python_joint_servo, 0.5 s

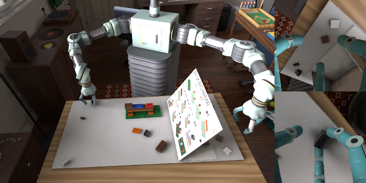R joints 85 41 -101 92 -122 90 71, 526 -240 39, 0 0 -100, -70 72 0, 44, tips 0 -43 145, 22 9 150, -21 9 150. L joints 105 69 -105 56 -123 113 -47, 459 646 194, 0 0 -100, 100 8 0, 66, tips 0 41 143, 35 -20 143, -35 -20 143. Torso joints 353. Base. Camera 1120 458 906, -63 -36 -68, -45 89 -5
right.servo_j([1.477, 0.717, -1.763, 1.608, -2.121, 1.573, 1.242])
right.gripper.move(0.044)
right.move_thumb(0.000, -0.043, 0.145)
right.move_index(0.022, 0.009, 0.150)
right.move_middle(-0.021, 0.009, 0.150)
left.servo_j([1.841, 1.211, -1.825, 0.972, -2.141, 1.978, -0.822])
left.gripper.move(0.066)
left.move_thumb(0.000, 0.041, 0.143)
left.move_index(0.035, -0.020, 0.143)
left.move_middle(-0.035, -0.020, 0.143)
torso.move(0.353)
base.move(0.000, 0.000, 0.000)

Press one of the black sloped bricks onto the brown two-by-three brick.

right.servo_j([1.560, 0.535, -1.699, 1.676, -2.122, 1.722, 1.524])
right.gripper.move(0.029)
right.move_index(0.011, 0.008, 0.147)
right.move_middle(-0.009, 0.006, 0.146)
left.servo_j([1.840, 1.210, -1.824, 0.970, -2.141, 1.978, -0.823])
left.move_index(0.035, -0.021, 0.143)
left.move_middle(-0.035, -0.021, 0.143)
